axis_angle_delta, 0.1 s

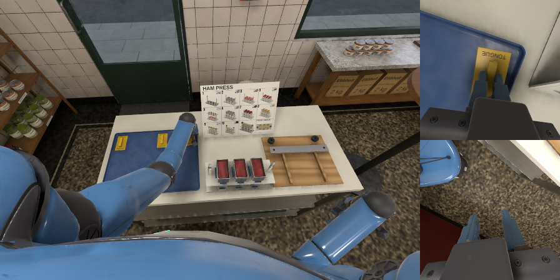R 316 -444 982, 0 0 -100, 87 -49 0, 40. L 644 236 891, 24 10 -97, 38 -92 0, 14. Base. Camera 99 13 1744, 54 10 -84, 19 -98 0

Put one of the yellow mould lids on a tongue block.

right position: 0.0 0.0 0.0
left position: 0.0 0.0 0.0; rotation: -0.38 -0.92 -0.09 0.1; gripper: 0.6
